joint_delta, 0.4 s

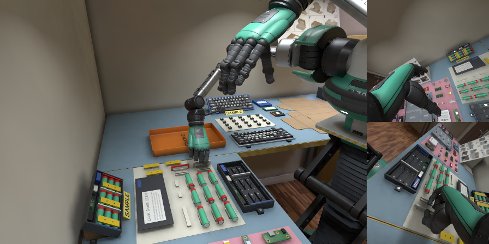R joints 90 71 -110 96 115 -46 -63, 451 -301 27, -4 -10 -99, 32 94 -11, 4, tips 17 33 107, 18 61 108, 7 44 74, -10 40 66, -21 39 60. L joints 97 13 -56 91 53 -110 60, 519 -9 408, 0 0 -100, -100 0 0, 96, tips 15 12 123, 21 -106 124, 4 -106 125, -13 -107 122, -28 -104 102. Torso joints 261. Base. Camera 833 347 531, -39 -82 -41, -90 44 -3

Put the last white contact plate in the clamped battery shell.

R481492504486513513474500t500500500i500500500m500500500r500500500l500500501 B500500500
